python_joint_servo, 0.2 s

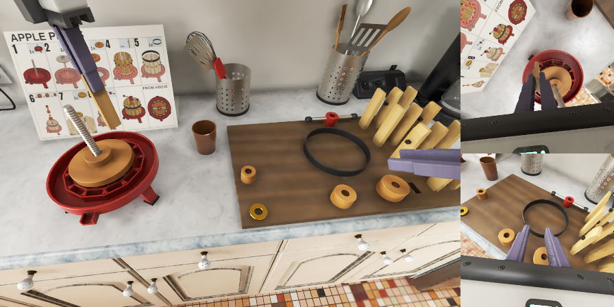R joints -8 47 35 126 82 -81 -20, 442 -343 134, 65 45 -61, 57 -82 0, 34. L joints 120 34 -112 61 -66 98 -9, 562 293 232, 0 0 -100, -55 -84 1, 11. Torso joints 385. Base. Head 1 46. Camera 151 1 456, 69 1 -73, 1 -100 0
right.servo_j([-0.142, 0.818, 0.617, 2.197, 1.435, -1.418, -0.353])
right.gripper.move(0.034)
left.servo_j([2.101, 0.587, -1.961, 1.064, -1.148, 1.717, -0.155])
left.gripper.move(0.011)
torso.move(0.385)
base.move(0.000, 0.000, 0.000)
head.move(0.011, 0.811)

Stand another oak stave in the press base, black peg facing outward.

right.servo_j([-0.261, 0.731, 0.789, 2.182, 1.348, -1.424, -0.353])
left.servo_j([2.163, 0.761, -1.989, 1.251, -1.172, 1.713, 0.002])
left.gripper.move(0.000)
head.move(0.010, 0.809)
